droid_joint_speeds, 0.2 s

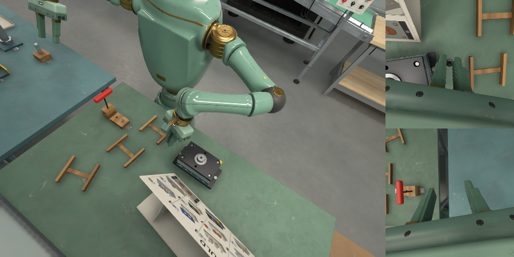R joints 102 64 -65 123 -132 116 9, 465 -272 311, 46 8 -88, 18 -98 0, 51. L joints 86 69 -80 122 -130 91 6, 464 286 140, 30 -12 -95, -36 -93 0, 12. Torso joints 322. Base. Camera 772 482 798, -52 -20 -83, -54 83 14

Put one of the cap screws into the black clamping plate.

[0.00, 0.00, 0.00, 0.00, 0.00, 0.00, 0.00, 0.54, -0.02, 0.42, 0.11, -0.16, 0.06, 0.03, 0.06, 1.00, 0.000, 0.000, 0.000, 0.00]
